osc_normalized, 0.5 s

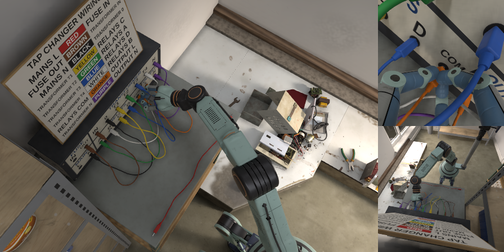R 705 -221 62, 82 19 -54, 27 -96 7, 2, tips 0 -12 145, 2 1 140, -11 8 146. Base. Camera 298 244 1246, 16 -36 -92, -84 -54 7

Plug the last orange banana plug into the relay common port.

[0.006, 0.000, 0.006, 0.000, 0.000, 0.000, 1.00, 0.000, -0.009, 0.007, 0.007, 0.001, 0.002, -0.005, 0.004, 0.006, 0.000, 0.000, 0.000]
